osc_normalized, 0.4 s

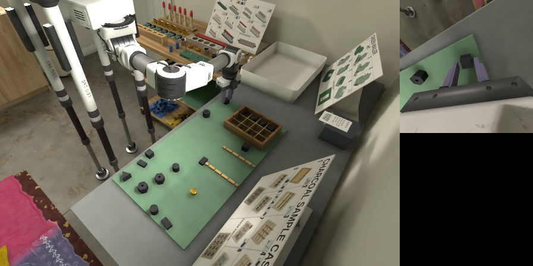R 609 250 841, 0 0 -100, 33 95 0, 35. Base. Camera 995 -563 1526, -38 58 -72, 82 56 2

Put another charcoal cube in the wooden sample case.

[0.000, 0.000, 0.010, 0.000, 0.000, 0.000, 0.58, 0.000, 0.000, 0.000]
